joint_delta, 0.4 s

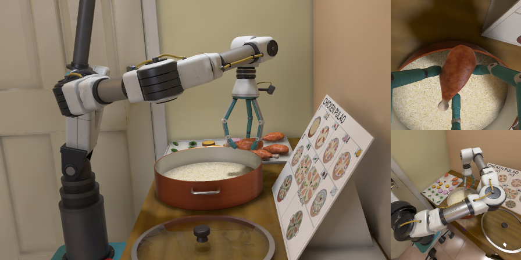R joints 117 41 -93 86 -84 104 -29, 606 -202 126, -6 -14 -99, -27 -95 15, 51, tips 0 -32 199, 28 17 199, -27 16 199. Torso joints 173. Base. Camera 564 -1601 549, -7 96 -25, 100 6 -7

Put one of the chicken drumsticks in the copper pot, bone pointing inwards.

R505557481539491496413486t500508499i494493498m504495499 B500500500
